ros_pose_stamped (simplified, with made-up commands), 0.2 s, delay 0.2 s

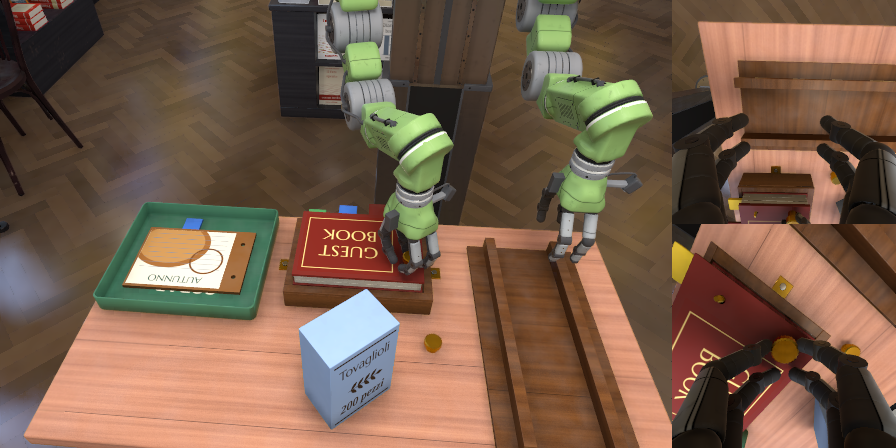R 479 -61 936, 0 1 -100, 76 65 0, 25, tips 18 -19 146, 18 21 147, -18 13 144, -18 -12 144. L 435 205 984, 0 -1 -100, 100 4 0, 79, tips 18 48 146, 18 -48 146, -18 -48 147, -18 48 146. Base. Camera 1095 -113 1609, -71 -9 -69, -12 99 0
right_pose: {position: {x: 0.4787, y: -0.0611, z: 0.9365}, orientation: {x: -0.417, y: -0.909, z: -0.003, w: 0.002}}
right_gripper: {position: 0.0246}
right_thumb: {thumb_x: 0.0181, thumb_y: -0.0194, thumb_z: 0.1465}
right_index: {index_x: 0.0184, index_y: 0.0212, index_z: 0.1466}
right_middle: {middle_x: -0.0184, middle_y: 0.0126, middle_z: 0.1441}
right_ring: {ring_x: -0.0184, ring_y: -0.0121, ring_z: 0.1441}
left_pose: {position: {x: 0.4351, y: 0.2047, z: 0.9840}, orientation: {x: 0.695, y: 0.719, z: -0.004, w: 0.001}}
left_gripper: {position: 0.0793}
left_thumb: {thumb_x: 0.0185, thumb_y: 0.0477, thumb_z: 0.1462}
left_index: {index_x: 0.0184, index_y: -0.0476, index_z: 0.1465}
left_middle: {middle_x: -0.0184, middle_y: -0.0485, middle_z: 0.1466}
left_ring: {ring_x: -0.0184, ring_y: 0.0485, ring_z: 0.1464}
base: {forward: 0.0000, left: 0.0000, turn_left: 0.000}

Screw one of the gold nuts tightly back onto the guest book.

right_pose: {position: {x: 0.4773, y: -0.0657, z: 0.9367}, orientation: {x: -0.499, y: -0.867, z: -0.003, w: 0.001}}
right_gripper: {position: 0.0103}
right_thumb: {thumb_x: 0.0183, thumb_y: -0.0143, thumb_z: 0.1449}
right_index: {index_x: 0.0184, index_y: 0.0128, index_z: 0.1439}
right_middle: {middle_x: -0.0184, middle_y: 0.0125, middle_z: 0.1441}
right_ring: {ring_x: -0.0184, ring_y: -0.0119, ring_z: 0.1441}
left_pose: {position: {x: 0.4348, y: 0.2046, z: 0.9836}, orientation: {x: 0.694, y: 0.720, z: -0.004, w: 0.000}}
left_gripper: {position: 0.0794}
left_thumb: {thumb_x: 0.0185, thumb_y: 0.0478, thumb_z: 0.1462}
left_index: {index_x: 0.0184, index_y: -0.0479, index_z: 0.1465}
left_middle: {middle_x: -0.0184, middle_y: -0.0484, middle_z: 0.1467}
left_ring: {ring_x: -0.0184, ring_y: 0.0486, ring_z: 0.1463}
base: {forward: 0.0001, left: 0.0001, turn_left: 0.000}
